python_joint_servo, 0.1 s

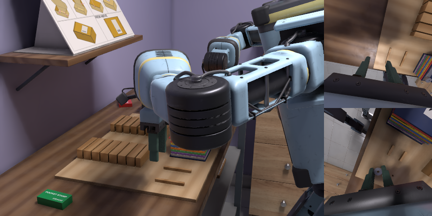R joints 97 54 -101 136 71 -81 -45, 314 -204 894, 0 0 -100, 77 64 0, 21. L joints 94 67 -80 132 84 -92 64, 355 282 971, 0 0 -100, -1 -100 0, 45. Torso joints 469. Base. Camera 73 1080 1357, 31 -90 -31, -95 -32 0
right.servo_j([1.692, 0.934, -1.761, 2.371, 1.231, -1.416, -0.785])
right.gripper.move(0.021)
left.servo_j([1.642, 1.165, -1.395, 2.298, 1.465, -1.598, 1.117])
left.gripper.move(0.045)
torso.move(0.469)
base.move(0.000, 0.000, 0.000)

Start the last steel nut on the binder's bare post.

right.servo_j([1.750, 0.890, -1.746, 2.388, 1.295, -1.442, -0.886])
right.gripper.move(0.012)
left.servo_j([1.645, 1.166, -1.393, 2.299, 1.467, -1.600, 1.117])
torso.move(0.468)
